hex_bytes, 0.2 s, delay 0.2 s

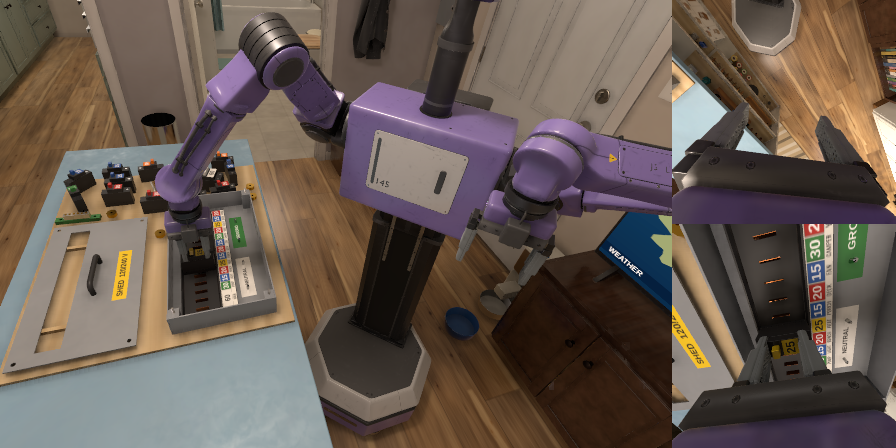R -284 664 616, 0 100 0, 95 0 31, 39. L 305 427 416, -1 100 0, 90 0 -44, 94. Base. Camera 1562, 6 66 75, 100 -9 0

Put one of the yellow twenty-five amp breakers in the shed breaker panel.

7FA7FD7CE7F28047FF618800800800800800800000800800800
